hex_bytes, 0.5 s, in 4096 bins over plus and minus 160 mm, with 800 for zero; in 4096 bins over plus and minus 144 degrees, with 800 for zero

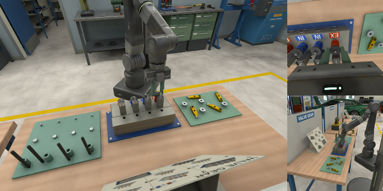R 62 432 556, 3 99 -13, 97 0 25, 31. Base. Camera 561, -1 63 78, 100 1 0

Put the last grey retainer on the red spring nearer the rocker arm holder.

805801836800800800A0E800800800
